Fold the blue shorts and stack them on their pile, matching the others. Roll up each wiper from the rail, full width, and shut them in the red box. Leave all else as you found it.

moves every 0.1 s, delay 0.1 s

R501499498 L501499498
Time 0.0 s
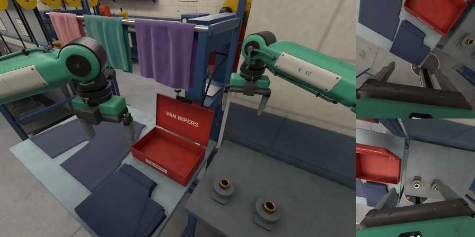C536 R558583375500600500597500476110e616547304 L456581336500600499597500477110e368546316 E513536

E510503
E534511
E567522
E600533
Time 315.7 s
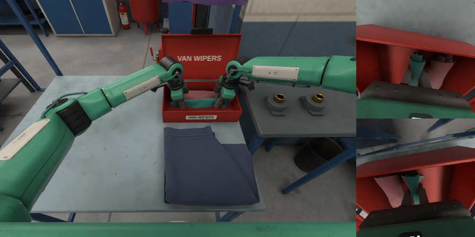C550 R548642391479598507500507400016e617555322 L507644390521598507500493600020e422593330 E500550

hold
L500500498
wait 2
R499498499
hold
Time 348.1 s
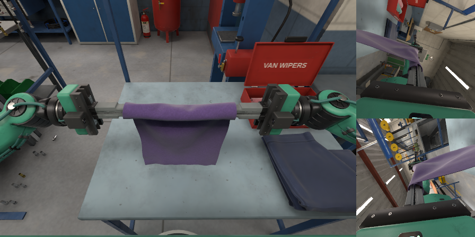C549 R529567319400500500500598483002e658578264 L476568319600500500500401517002e351597266 E500549

hold
hold
hold
hold
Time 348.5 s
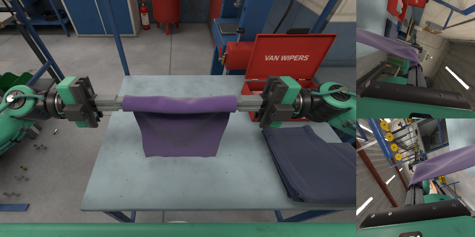C550 R529567319400500500500598483002e658578264 L476567319600500500500401517002e351597266 E500550

hold
hold
hold
R500501499 L500501498
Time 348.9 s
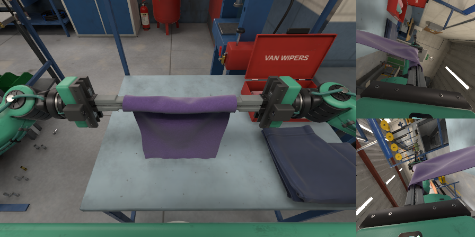C550 R529567319400500500500598483002e658578264 L476567319600500500500401517002e351597266 E500550

R499509498499500498500e500497501 L499509497499500502500
R499517498498500496500 L499517498498500503500
R499519503497500495500 L499519503497500504500
R499517511497500495500 L500517510496500505500
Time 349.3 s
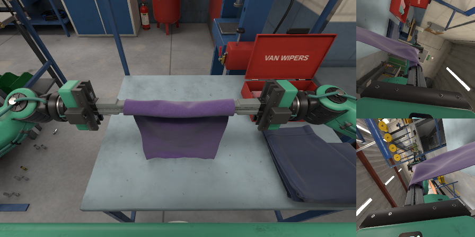C550 R529572319400503500503598481002e658577264 L476572319600503500503402519002e350597264 E500550

R499512523498500495500 L500512523497500506500
R499509532498500495500 L500509532498500506500
R500512534498501494500 L500511533498499505500
R500516530498501494500 L500515530498499506500e508502520
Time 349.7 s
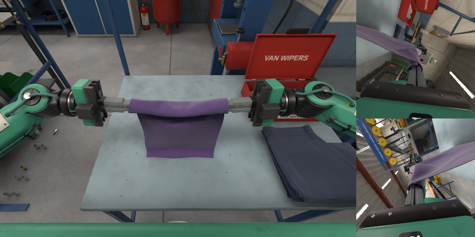C550 R528577329401510500510597477002e655580273 L476578329599510499510403523002e354598273 E500550

R500520526499501494500 L500520526499499506500e508501518
R499523525499501494500 L500523525499499506500
R499527525498501493500e490502519 L499527525498499506500
R500528524498500493500 L499528525498499506500
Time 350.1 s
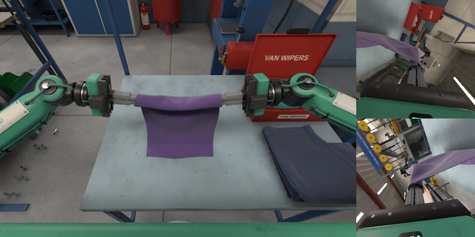C550 R528586341402518500518595475002e651582280 L476587341598518500518405525002e358600279 E500550

R500527524499500494500 L499528525499500506500
R500527525499501494500 L500527525499500506500
R500526525499501494500 L500526525499499507500
R500525525500500494500 L500525524499499507500
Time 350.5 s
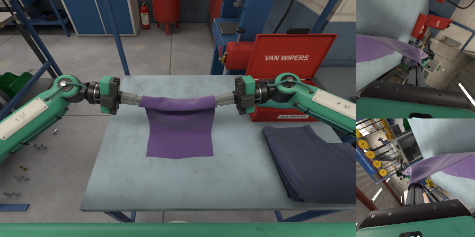C550 R528598352404527500526593472002e646585287 L476599352596527499526407527002e363602285 E500550

R500525525500500494500 L500524525500500506500
R499525524500500494500 L500524525500500506500
R499524524500501494500e486502518 L500524525500499506500
R500524524501501493500 L500524524500499506500
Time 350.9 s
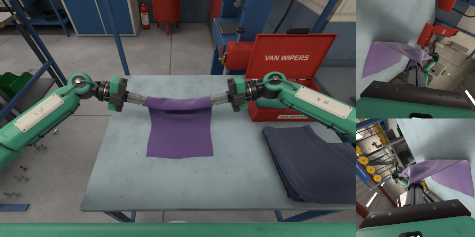C550 R528610363406535499534590472002e641587294 L476610363594535499534410528002e368604291 E500550

R500524525501500493500 L499525524500500506500
R500525524500500494500 L500525524500500506500
R500525525500500495500 L500524525501500506500
R500525525501500494500 L500524525501500506500
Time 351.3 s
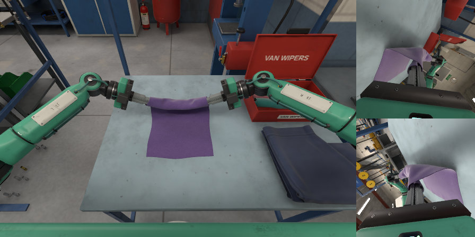C550 R529620373410543500541587472002e634590301 L476621373591542499541413528002e375606298 E500550

R499524525501500494500 L500524525501500506500
R500523524501500495500 L500524524500500505500
R500523524501500496500 L500524524501500505500
R500523524501500496500e478504517 L500523524501500504500
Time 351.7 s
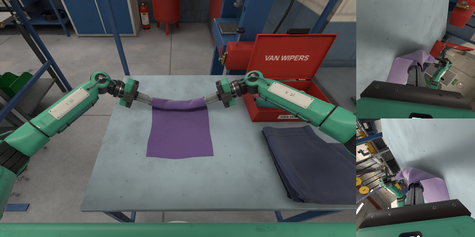C550 R529631384413549499547584473002e626593307 L476632384587549499547416527002e383607305 E500550

R499519520501500496500 L499518520501499504500
R500513514 L499513514
R500506506 L500506506501500502500
hold
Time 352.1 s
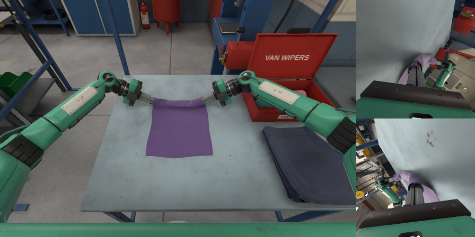C550 R528638392415552499551582474002e620593311 L476639392585553500551418526002e388607308 E500550

hold
R500499499500500499500
hold
hold
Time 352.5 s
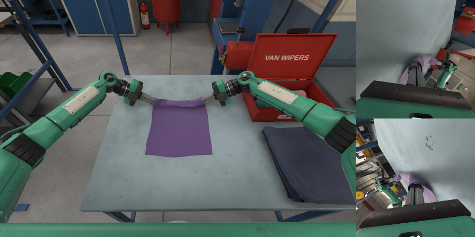C550 R528639392415553500551582474002e620593312 L476639392585553500552418525002e388607309 E500550

hold
R500499499500500500514 L500499499500500500514
R500499499500500500506 L500499499500500500506
hold
